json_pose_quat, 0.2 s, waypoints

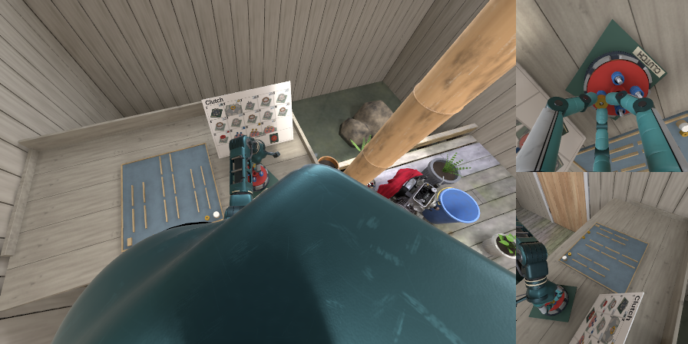R 346 -391 95, 0 0 -100, 6 100 0, 16, tips 0 -17 152, 14 8 152, -14 8 152. Base. Head -53 63. Camera 68 -51 885, 28 -36 -89, -79 -61 0
{"arm": {"position": [0.346, -0.391, 0.095], "rotation": [0.000, 0.029, 1.000, 0.001], "gripper": 0.016, "thumb": [0.000, -0.017, 0.152], "index": [0.014, 0.008, 0.152], "middle": [-0.014, 0.008, 0.152]}, "base": [0.000, 0.000, 0.000], "head": [-0.918, 1.097]}

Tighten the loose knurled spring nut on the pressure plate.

{"arm": {"position": [0.347, -0.391, 0.095], "rotation": [0.001, 0.262, 0.965, 0.001], "gripper": 0.001, "thumb": [0.000, -0.010, 0.149], "index": [0.004, 0.002, 0.147], "middle": [-0.005, 0.003, 0.148]}, "base": [0.000, 0.000, 0.001], "head": [-0.916, 1.097]}
